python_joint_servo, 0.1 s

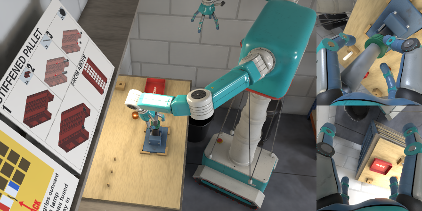R joints 93 34 -62 100 100 -100 -3, 391 -47 360, 0 0 -100, 0 100 0, 126, tips 0 -73 123, 72 0 123, 0 72 123, -72 0 123. L joints 45 85 -61 74 -61 88 99, 373 529 180, -22 -39 -89, -29 90 -32, 64, tips 0 39 123, 38 0 123, 0 -39 123, -39 0 123. Torso joints 531. Base. Camera -129 1388 1388, 33 -58 -74, -87 -49 0
right.servo_j([1.630, 0.588, -1.084, 1.751, 1.742, -1.754, -0.050])
right.gripper.move(0.126)
right.move_thumb(0.000, -0.073, 0.123)
right.move_index(0.072, 0.000, 0.123)
right.move_middle(0.000, 0.072, 0.123)
right.move_ring(-0.072, 0.000, 0.123)
left.servo_j([0.789, 1.492, -1.059, 1.293, -1.058, 1.532, 1.727])
left.gripper.move(0.064)
left.move_thumb(0.000, 0.039, 0.123)
left.move_index(0.038, 0.000, 0.123)
left.move_middle(0.000, -0.039, 0.123)
left.move_ring(-0.039, 0.000, 0.123)
torso.move(0.531)
base.move(0.000, 0.000, 0.000)

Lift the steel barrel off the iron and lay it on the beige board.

left.servo_j([0.830, 1.536, -1.058, 1.466, -1.240, 1.505, 1.595])
left.move_index(0.039, 0.000, 0.123)
left.move_ring(-0.038, 0.000, 0.123)
